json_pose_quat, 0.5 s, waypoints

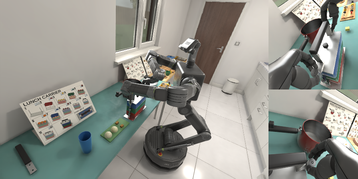R 366 64 195, 17 6 -98, 52 -85 4, 18, tips 16 30 124, 24 62 125, 6 64 126, -10 41 62, -21 40 56. L 456 262 192, -15 -9 -98, -30 95 -4, 18, tips 15 -30 124, 24 -62 125, 7 -63 125, -10 -43 57, -21 -41 52. Base. Camera 364 1037 764, 8 -85 -51, -99 -14 9
{"right": {"position": [0.366, 0.064, 0.195], "rotation": [0.005, -0.958, -0.272, -0.092], "gripper": 0.018, "thumb": [0.016, 0.030, 0.124], "index": [0.024, 0.062, 0.125], "middle": [0.006, 0.064, 0.126], "ring": [-0.010, 0.041, 0.062], "little": [-0.021, 0.040, 0.056]}, "left": {"position": [0.456, 0.262, 0.192], "rotation": [0.083, 0.149, -0.985, 0.032], "gripper": 0.018, "thumb": [0.015, -0.030, 0.124], "index": [0.024, -0.062, 0.125], "middle": [0.007, -0.063, 0.125], "ring": [-0.010, -0.043, 0.057], "little": [-0.021, -0.041, 0.052]}, "base": [0.000, 0.000, 0.000]}

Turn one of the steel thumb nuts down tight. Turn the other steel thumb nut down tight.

{"right": {"position": [0.367, 0.063, 0.195], "rotation": [0.022, -0.888, -0.450, -0.086], "gripper": 0.024, "thumb": [0.016, 0.026, 0.124], "index": [0.024, 0.066, 0.125], "middle": [0.006, 0.067, 0.126], "little": [-0.021, 0.039, 0.056]}, "left": {"position": [0.456, 0.262, 0.191], "rotation": [0.076, 0.336, -0.938, 0.044], "gripper": 0.022, "thumb": [0.015, -0.027, 0.124], "index": [0.024, -0.066, 0.125], "middle": [0.007, -0.066, 0.125], "ring": [-0.011, -0.043, 0.057], "little": [-0.022, -0.041, 0.052]}}
